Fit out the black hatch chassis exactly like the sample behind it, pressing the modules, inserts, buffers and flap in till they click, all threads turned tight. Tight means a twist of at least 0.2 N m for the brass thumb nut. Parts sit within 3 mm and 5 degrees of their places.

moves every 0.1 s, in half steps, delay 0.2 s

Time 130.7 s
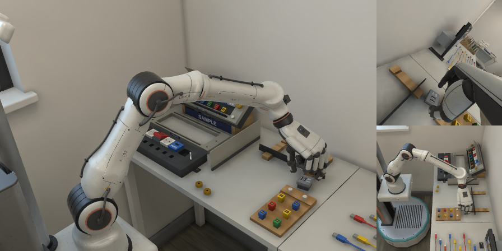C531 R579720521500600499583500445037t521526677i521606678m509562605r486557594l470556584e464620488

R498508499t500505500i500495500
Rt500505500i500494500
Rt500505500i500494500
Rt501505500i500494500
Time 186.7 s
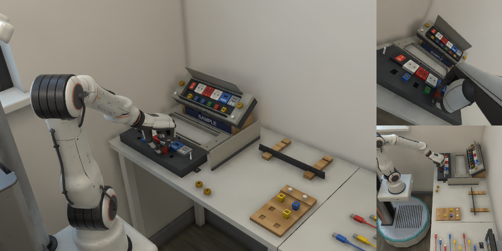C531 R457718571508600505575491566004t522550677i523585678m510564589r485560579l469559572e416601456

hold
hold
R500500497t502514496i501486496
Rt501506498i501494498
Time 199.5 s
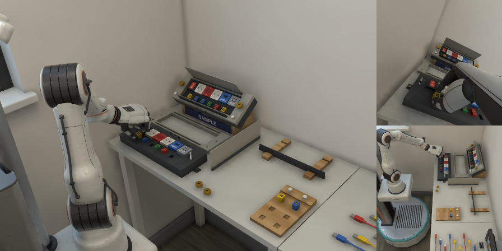C531 R429716597505595530576477561004t522549677i523584679m510564589r486561580l469560573e415602471

R501502514463500500500
R499504513465500501500
R501504508479500500500
R502504504
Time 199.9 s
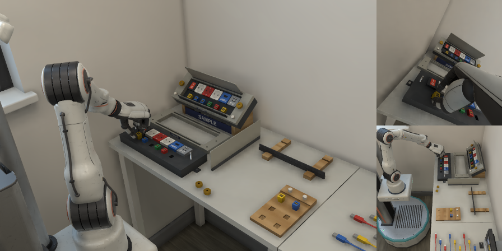C531 R429716599505600507576492564004t522549677i523584679m510564589r486561580l469560573e415603480

R502500501
hold
hold
Rt502516495i503483494
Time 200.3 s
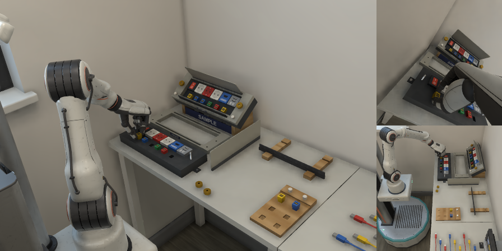C531 R429717599505600504576494564004t522548677i523584679m510564589r486561580l469560573e415604482

R500498497t501508498i501492498
Rt500499500i499500500
R498498496i500501500
R498498496t500499500i500501500
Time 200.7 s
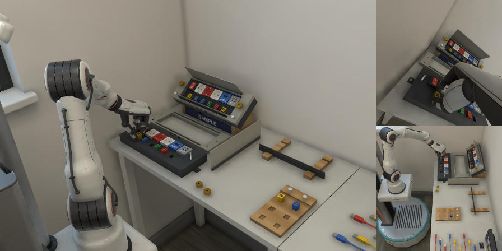C531 R429717599505600504576494564006t522547677i522585679m510564589r486561580l469560573e415604482

R497498495t500498500i500502500
R497494495t500497500i499503500
R498484496t500492500i499509499m500500503r500498505l500500503
R503476500t500490499i499510499m499498510l501497507
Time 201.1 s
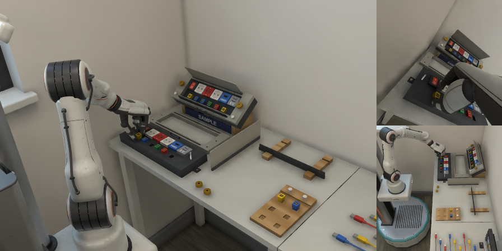C531 R429717599505600504576494564009t522545677i523587679m510564589r486561580l469560573e414603482

R524476518507500492500t500493499m499499507r500496506l502495506
R542484534512500486500m499499509r500498507l501498506
R531506525509500489500m500499508r500499506
R513526506r500501505l500500504
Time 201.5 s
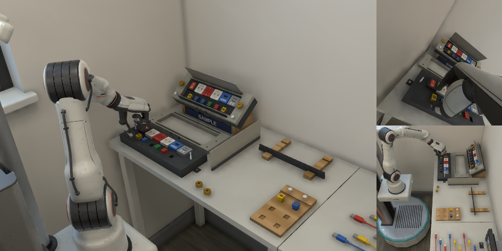C531 R433712603510599508576487564023t521536676i522598678m509562598r486557588l470555580e415604482

R503532497501500498500r500500503
R503538497t500499501m500501502r500500502
R504540498
Rr500500501
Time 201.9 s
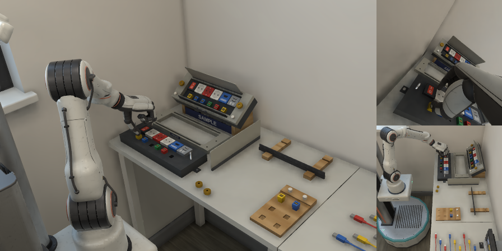C531 R434714604511599510575485564021t520537675i522598678m509561604r486557593l470555584e415604484

R507538495t503496502
Rt504495503
R507534495t503496502i500499500l500500501
R507512495t502499501i500496499m500500499l501500500
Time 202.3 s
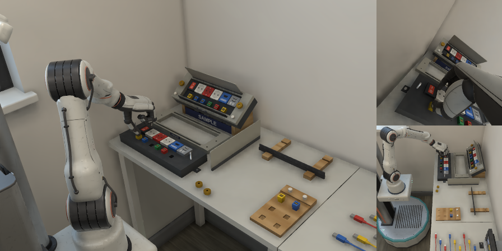C531 R434714604509599509575487564020t519539675i522598678m509562605r486557594l470555584e415604484

R508490497t503505499i501490498m500500496r500501497l501501497
R507472495t502511498i502486497m500499495r500500496
R508460491t500497501i499503501m500500502r500500501l500500501
R525462477m500500503
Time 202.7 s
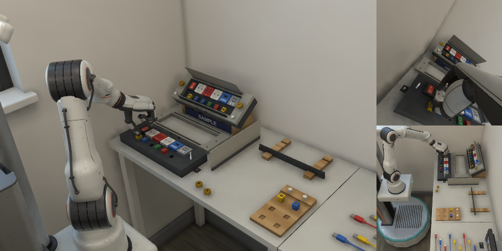C531 R435713604511599509576486564014t522541675i522591677m509562602r486557592l470556582e415604482

R548464457500500500500m500500503
R571468437m500500501
R587474425499498502500
R592484419
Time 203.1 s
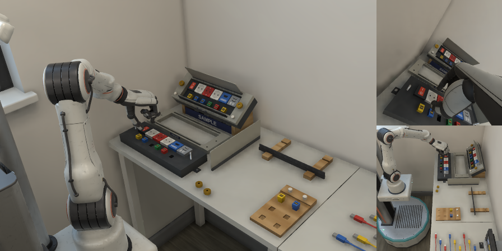C531 R445704595511599509575485564021t521537677i521596678m509561605r486557594l470556584e417602470

R594488417
R596494417498500499500
R598498415497498500500
R596500417
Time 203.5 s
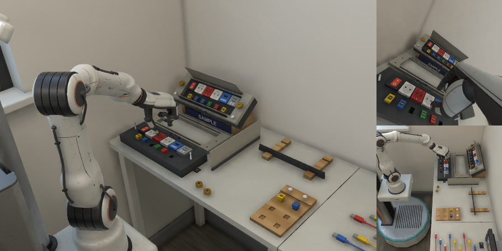C531 R466702578510599509575487565022t521536677i521596678m509561605r486557594l470556584e415601454

R596498417
R588498423497500500500
R583498426
R580498432498498499500
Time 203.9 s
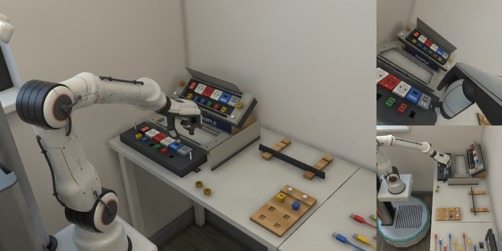C531 R486702560508599508574489567022t521536677i521596678m509561605r486557594l470556584e408602449

R576498434
R576498434497500500500
R575498435
R579500434496498499500
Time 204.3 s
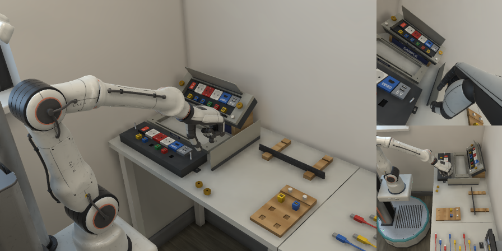C531 R503702546507599507573490568022t521536677i521596678m509561605r486557594l470556584e406602452

R583502429
R588502423
R592504419497498500500
R595508418
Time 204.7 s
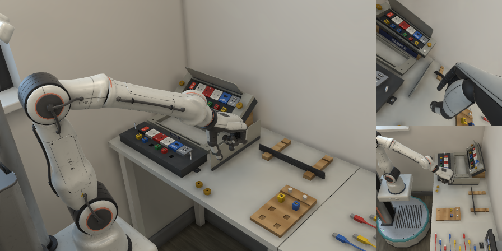C531 R519702533506600507572491568022t521536677i521596678m509561605r486557594l470556584e411601459

R595514418
R592520419
R583524429497498500500
R568528443
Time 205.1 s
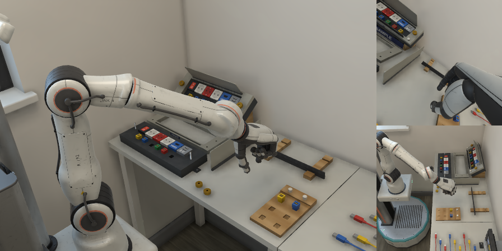C531 R540704515505600506572492569022t521536677i521596678m509561605r486557594l470556584e426602463

R549530456
R531528471
R516524485
R507520495
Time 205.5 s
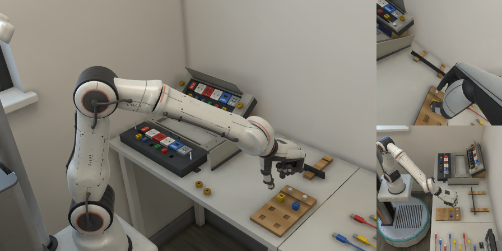C531 R554711503504600506571493570022t521536677i521596678m509561605r486557594l470556584e440604463

R501512498
hold
R497500500
hold
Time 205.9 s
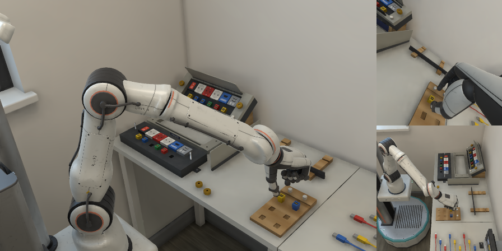C531 R556714502504600505571493570022t521536677i521596678m509561605r486557594l470556584e442605463

hold
hold
hold
R496498502
hold
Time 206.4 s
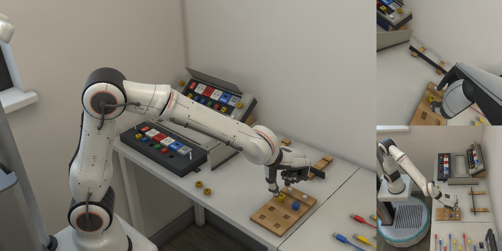C531 R555714502505600505571493570022t521536677i521596678m509561605r486557594l470556584e441605463

hold
hold
R497526500500504500500t500507500i500495500
R497550500500508500500
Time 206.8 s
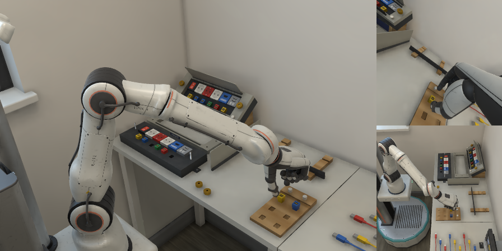C531 R555715502505600505571493570021t521536677i521596678m509561605r486557594l470556584e441605463

R499546502t500506500i500495500
R503524503t500505500i500495500
R500510503t500505500i501495500
Rt500505500i501494500
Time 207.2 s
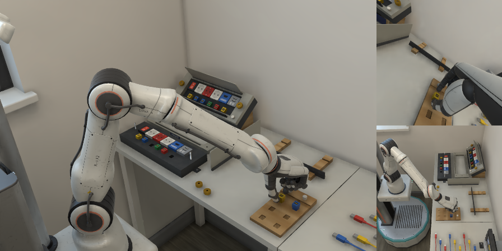C531 R555723502505600505573493568011t522544677i522590678m509561605r486557594l470556584e445606464

Rt500505500i501494500
Rt500501500i500499500
Rt500507498i500494498m499500499r500500499l500500499
Rt501513496i501488496m500500496r500500496l500500496
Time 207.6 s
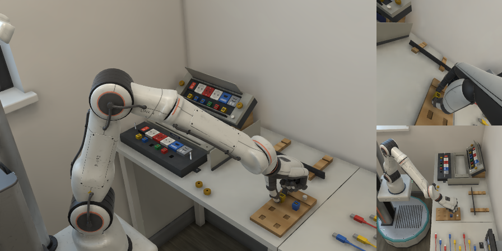C531 R555723503505600505573493568005t522547677i522586679m509561605r486557594l470556584e445606464

Rt501517494i502484494m500499495l501501496
Rm500500495r500500496l501501496
R498496499t502517495i503484495m500500495r500500496l501501497
R498482499m500500496r500500496l501501497
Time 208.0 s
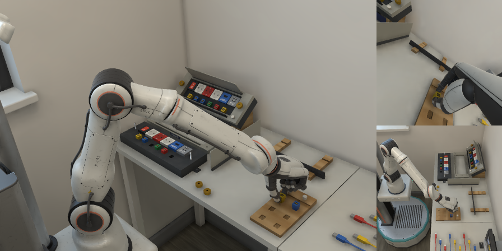C531 R555723503505600505573493568003t521549676i522584678m509562600r486557589l470557579e445606464

R496468502t501517495m500500496r500501496l500501497
R479458509m500500496r500501496l500501497
R456458514m500500496r499501496l500501497
R425462528m500500496r499501496l500501497
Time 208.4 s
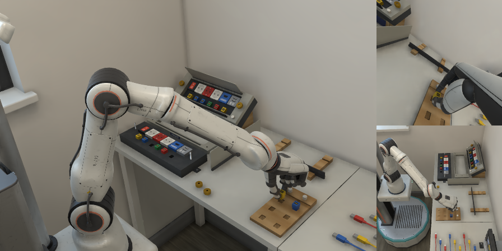C531 R552716504505600505573493568003t521549677i523585678m509562594r486558584l470558575e441604464

R402470539
R391480549499498502500t502517495m500501497r500502498l500501498
R390488550
R389494554m500502498r500502499
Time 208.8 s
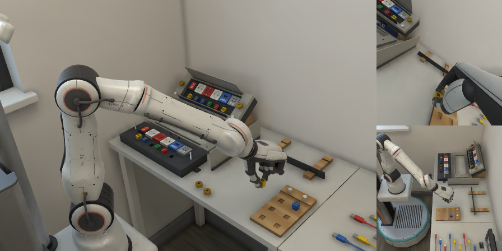C531 R534711511506600505573493568003t521549677i523585678m509562591r486559580l469559573e421601462

R393498558500496503500
R395500562
R395500565
R405500563
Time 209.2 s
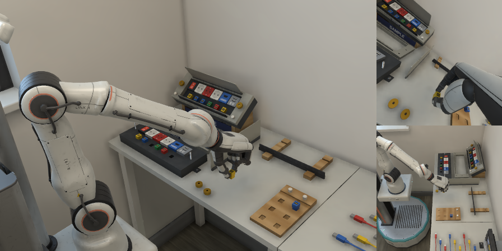C531 R511710523506600504572493569004t521549677i523585678m509564589r486560580l469560572e403602455

R419500559
R426500558503498503500
R427500559
R432500557500498503500
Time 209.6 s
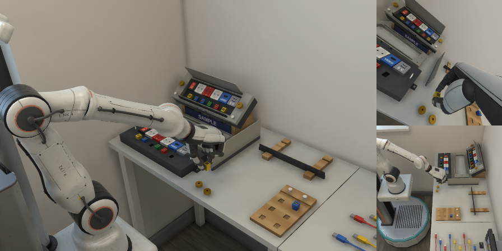C531 R492711536506600504572493569004t521549677i523585678m509564589r486560580l469560572e398605445

R432500563
R431500567502498501500
R431500567
R436500564
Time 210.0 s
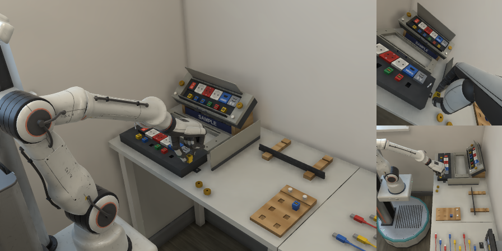C531 R477710549506600504572493569004t521549677i523585678m509564589r486560580l469560572e403605441

R450502554502498504500
R465504541
R476506527
R486508517
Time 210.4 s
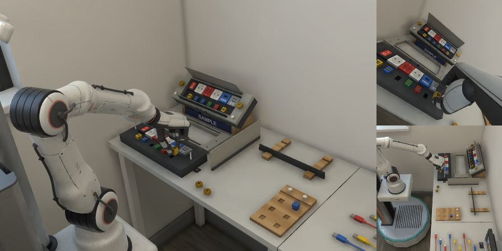C531 R465711562506600504571493570004t521549677i523585678m509564589r486560580l469560572e410603445

R491508508
hold
hold
R501500498
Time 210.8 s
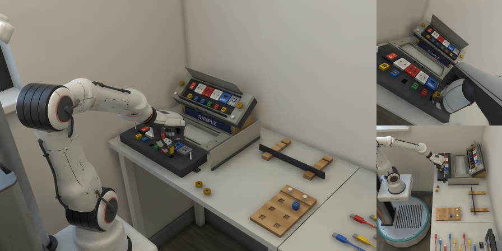C531 R464712564505600504571493570004t521549677i523585678m509564589r486560580l469560572e412603447

hold
R498502499500500497500
R496506499501504487500
R493510499500506479500
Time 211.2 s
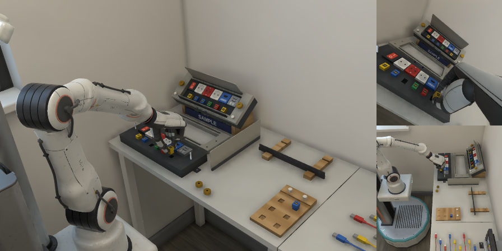C531 R464712564506600505571493570004t521549677i523585678m509564589r486560580l469560572e412603447

R490512499500506476500
R492512501501506474500
R492512501501506474500
R493512502500504482500
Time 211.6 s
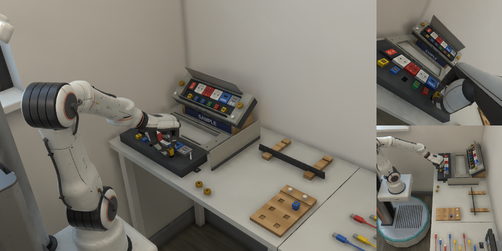C531 R463715564524597505572479566004t521549677i523585678m509564589r486560580l469560572e415602449

R497510500499502492500
R498506499t503517495r499501499
R491504498
R494502498499500510500
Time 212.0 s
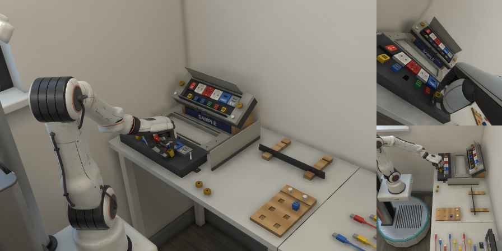C531 R462716564532595505571473565004t522549677i523585678m509564589r486561580l469560572e416602453

R505502497499500523500
R514502496500500534500
R515502498501500535500
R514498499502500528500
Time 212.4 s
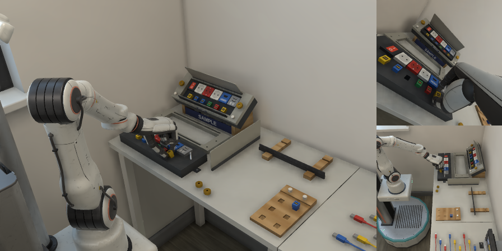C531 R462718564518598503574484565003t522551676i523586678m509564589r485561579l469560572e415602452

R511496499
R507498498502500504500
hold
hold
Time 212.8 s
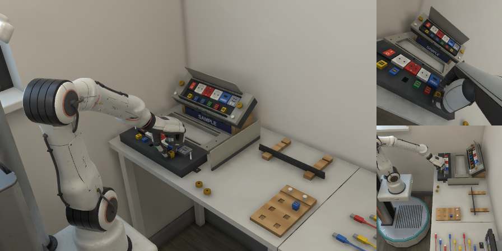C531 R463718564505600504576494565004t522550677i523585678m509564589r485561579l469560572e414602451

Rt501512496i501486496
R500498497t500505499i500495499
R498498496t501500500i500501500
Rt500499500
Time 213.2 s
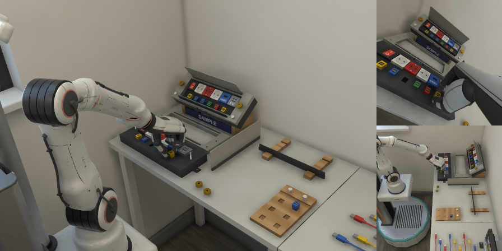C531 R463718564505600504576493565004t522550677i522586679m509564589r485561579l469560572e413602451

R498498496t500498500i500501500
R495496496t500498500i500502500
R495486496t500494500i500505500m500499502r500499501l500499501
R503476500501502498500t500490500i499511499m500498507r500498506l501498505
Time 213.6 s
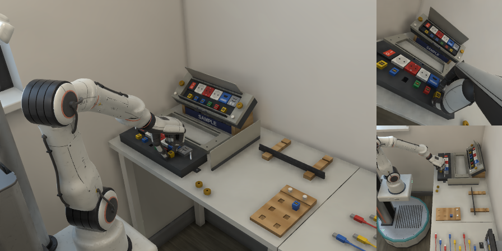C531 R463717563505600504576494565009t522547677i522589679m509564589r485561579l469560572e413602450

R528474514504520493500t499490500i499509499m500499505r500498505l500498504
R550482525506538487500i499504500m499499510r500498509l501498507
R540502524506530490500m499500509l500500505
R515522510m500500503r500499506l500501504
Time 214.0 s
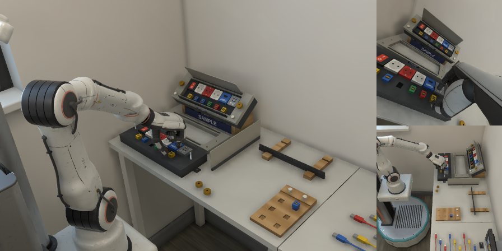C531 R468713566511599506584488553023t521536677i522599678m509562596r486558586l469557577e415602453

R503530500m500500503l501500502
R501540496500502497500m500500503r500500503l501500502
R504540495l501499502
Rt503498501m500500503
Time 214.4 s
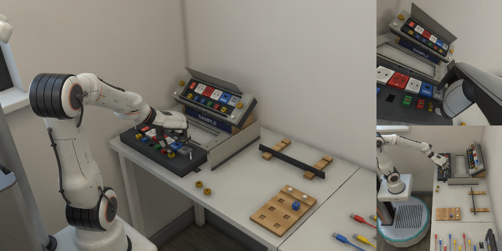C531 R469714568511599507586486549020t518538675i521598679m509561603r486557593l469557582e416601458

Rt504496502
Rt505496502l500499501
R507536495t504496502i500498500l501499501
R507516495t503498501i500495499m500501500
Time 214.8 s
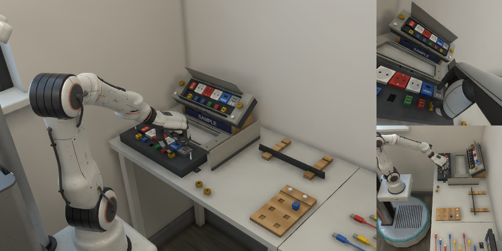C531 R469714568510599507586488549020t518538675i521598678m509561605r486557594l469556584e416601458

R507492495t504504500i501491498m500501497r500500497l501500498
R508476494501500493500t502498502i499500500m500501500r501500500l500500501
R509462492r500500501l500500501
R527460478503498497500i499504501
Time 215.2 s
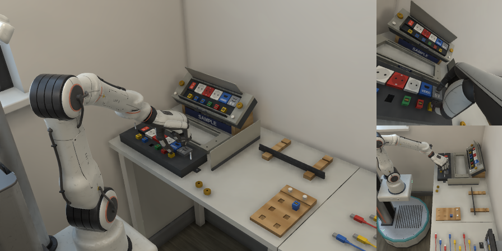C531 R471712567512599506586486548017t522539676i522592677m509562604r486557592l470556583e415602456

R548462460501496498500t500499500
R572470438499494502500
R590474427499494502500
R590482427500494500500
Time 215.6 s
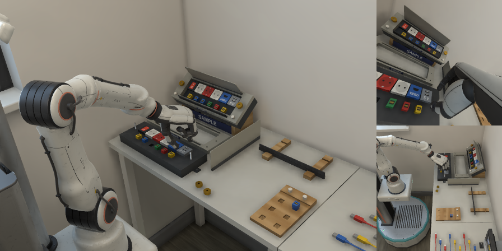C531 R480705559512599507585486551022t521536677i521596678m509562605r486557594l470556585e410603447

R582488433500496500500
R575492438500496500500
R567496444498496499500
R562498448498496499500
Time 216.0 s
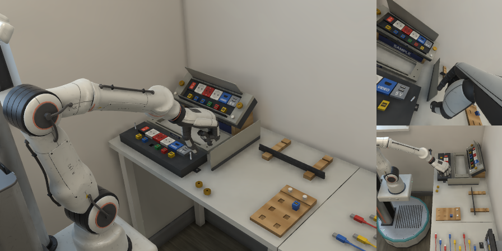C531 R498702545510599507583488555022t521536677i521596678m509562605r486557594l470556585e403603447

R560498449497496500500
R563498449498494499500
R562500450498494499500
R562500450498496499500
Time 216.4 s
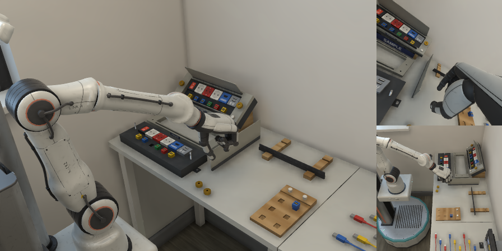C531 R512702534508599507580489559022t521536677i521596678m509562605r486557594l470556585e403603453

R566500446497496500500
R575500438497494500500
R587502430497492500500
R594506423497492500500
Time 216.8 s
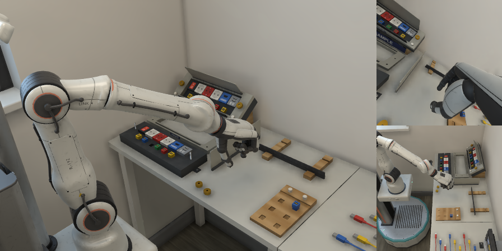C531 R527702523507600506578490562022t521536677i521596678m509562605r486557594l470556585e411601459

R597510420497492500500
R599516419497492500500
R598522421497494500500
R582526433498494499500
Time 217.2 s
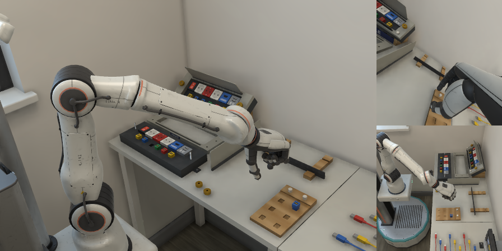C531 R548704506505600506574492567022t521536677i521596678m509562605r486557594l470556585e430602463

R564528447498496499500
R540528466498498499500
R526528480
R511522491
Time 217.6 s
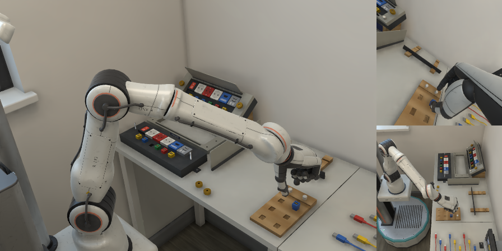C531 R563710494504600506571493570022t521536677i521596678m509562605r486557594l470556585e446606462

R501516498
R497508500
hold
hold
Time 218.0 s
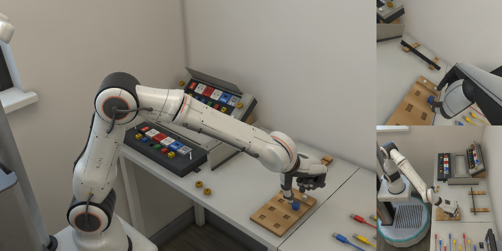C531 R565714492505600505571493570022t521536677i521596678m509562605r486557594l470556585e449607461

R497502500t500502500i500498500
R497526500500504500500t500507500i500494500
R496548499500508500500i500493500
R499544502500508500500t500506500i501493500
